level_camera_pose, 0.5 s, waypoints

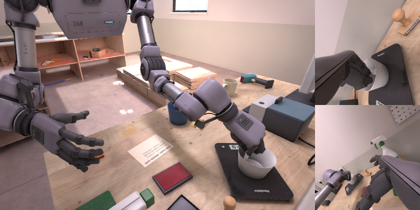R -158 258 347, 83 31 47, 49 1 -87, 96, tips 15 -34 109, 28 127 110, 5 128 111, -18 127 108, -44 120 88. L 278 387 395, 42 88 21, -57 7 82, 0, tips 15 -38 124, 21 -50 126, 5 -51 125, -12 -43 55, -28 -40 51. Base. Camera 1370, -1 49 87, 100 2 0
R460564337583531547549501413096t500500500i500500500m500500500r500500500l500500500 L569597349542588521443507582000t500500500i500500500m500500500r500500500l500500500 B500500500

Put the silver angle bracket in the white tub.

Rt500500501i500499500l500501500 L569598349542588521443507582000t502484493i499513495m500507496
